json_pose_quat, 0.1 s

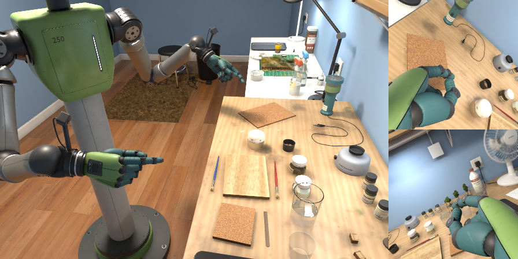R 593 -49 213, 3 92 -39, 98 6 21, 0, tips 33 78 94, 29 110 121, 5 41 64, -10 38 59, -22 37 54. L 364 485 193, 78 -47 -42, -30 -86 41, 0, tips 33 -78 94, 29 -110 121, 5 -41 64, -10 -38 59, -22 -38 55. Camera 1093 -278 635, -66 52 -54, 64 77 -5
{"right": {"position": [0.593, -0.049, 0.213], "rotation": [0.338, -0.528, -0.644, -0.438], "gripper": 0.000, "thumb": [0.033, 0.078, 0.094], "index": [0.029, 0.110, 0.121], "middle": [0.005, 0.041, 0.064], "ring": [-0.010, 0.038, 0.059], "little": [-0.022, 0.037, 0.054]}, "left": {"position": [0.364, 0.485, 0.193], "rotation": [0.264, 0.841, -0.031, 0.471], "gripper": 0.000, "thumb": [0.033, -0.078, 0.094], "index": [0.029, -0.110, 0.121], "middle": [0.005, -0.041, 0.064], "ring": [-0.010, -0.038, 0.059], "little": [-0.022, -0.038, 0.055]}}

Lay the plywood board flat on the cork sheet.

{"right": {"position": [0.603, -0.010, 0.221], "rotation": [0.338, -0.583, -0.632, -0.383], "middle": [0.005, 0.040, 0.065]}, "left": {"position": [0.397, 0.452, 0.193], "rotation": [0.257, 0.864, -0.041, 0.431], "thumb": [0.033, -0.078, 0.095], "middle": [0.005, -0.040, 0.064], "ring": [-0.009, -0.038, 0.059], "little": [-0.021, -0.038, 0.055]}}
